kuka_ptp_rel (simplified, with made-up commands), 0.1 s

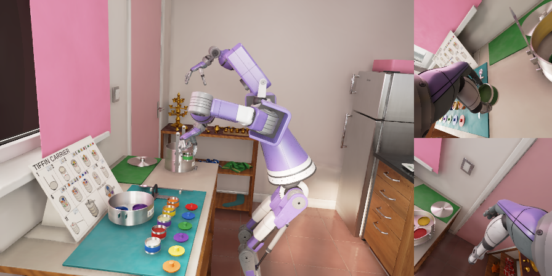R joints 19 123 33 89 115 -77 17, 464 -370 480, 0 0 -100, 100 0 0, 96, tips 15 -12 123, 21 106 124, 4 106 125, -13 107 122. L joints 131 25 -111 125 69 -100 118, 426 96 154, -9 22 -97, -92 -40 0, 30, tips 14 -15 124, 14 -75 125, 6 -44 63, -10 -43 56. Torso joints 444. Base. Camera 197 1581 623, 9 -97 -24, -99 -10 6

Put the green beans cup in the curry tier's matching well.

R: PTP_REL {A1 0.14, A2 0.09, A3 0.13, A4 -0.29, A5 0.12, A6 -0.20, A7 -0.16}
L: PTP_REL {A1 1.82, A2 -3.50, A3 1.08, A4 -1.60, A5 2.59, A6 0.23, A7 -0.04}
L: GRIP(15.0)
SET_torso({t1 -1.5})
